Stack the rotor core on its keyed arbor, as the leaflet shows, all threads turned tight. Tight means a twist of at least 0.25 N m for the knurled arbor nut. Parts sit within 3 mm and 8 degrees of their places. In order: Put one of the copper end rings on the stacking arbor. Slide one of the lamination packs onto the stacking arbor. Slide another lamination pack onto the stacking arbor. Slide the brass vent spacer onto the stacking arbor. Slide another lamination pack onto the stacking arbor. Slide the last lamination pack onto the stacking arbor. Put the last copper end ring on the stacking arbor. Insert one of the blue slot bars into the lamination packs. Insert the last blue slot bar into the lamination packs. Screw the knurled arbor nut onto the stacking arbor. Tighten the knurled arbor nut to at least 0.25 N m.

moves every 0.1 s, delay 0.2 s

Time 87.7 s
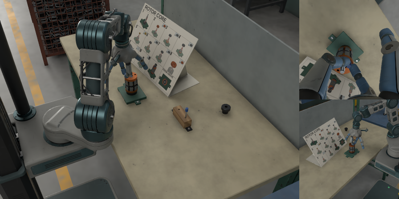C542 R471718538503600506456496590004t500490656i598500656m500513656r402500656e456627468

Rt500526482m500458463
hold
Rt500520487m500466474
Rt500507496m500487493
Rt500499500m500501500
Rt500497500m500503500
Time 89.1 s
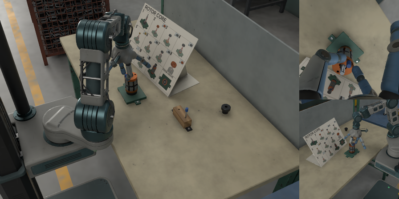C542 R471718538503600506456496590026t500478657i617500644m500523657r385500646e456627468

R522476485499501500500i502500498
R534480476r499500499
R543485470499501501500
R549492466499502501500
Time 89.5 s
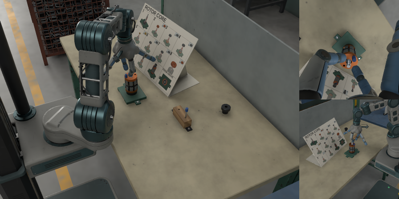C542 R476709534503600506457496590025t500478657i623500639m500522658r377500639e456626463

R550496465498502501500
R550499465498502500500
R550500465498502500500
R550501465498502500500
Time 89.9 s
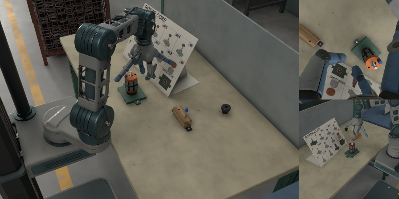C542 R496705520501600504458497591025t500478657i624500639m500522658r376500638e459625457

R550502465498502500500
R549505466
R546507468498502500500e522511499
R539510473
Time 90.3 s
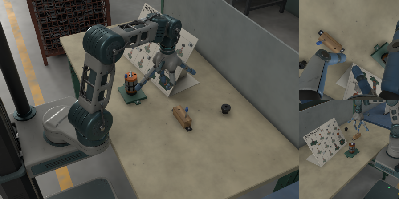C542 R517705505500600502461498592025t500478657i624500639m500522658r376500638e465627456

R530513479
R519514488
R509512494
R503507498
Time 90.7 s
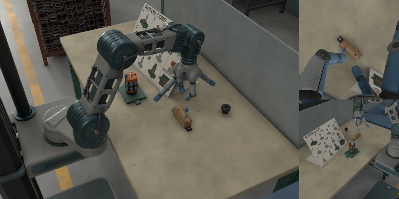C542 R534709493499600500462499593025t500478657i624500639m500522658r376500638e475631455

hold
hold
hold
R499509500
